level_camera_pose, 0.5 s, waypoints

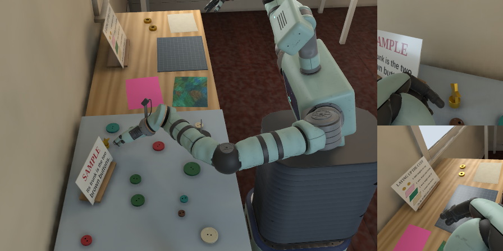R 82 668 1405, -71 54 -46, -30 36 88, 81, tips 13 -10 103, 18 89 104, 3 90 105. L -249 959 990, -51 72 47, 67 0 74, 22, tips 13 -15 104, 13 -63 105, 5 -37 62. Base. Camera 994, -1 67 74, 100 1 0
R521667601429554454470536588081t500500500i500500500m500500500 L438740498449572547567500574022t500500500i500500500m500500500 B500500500

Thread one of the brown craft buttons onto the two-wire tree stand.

L435746500449572547567500574023
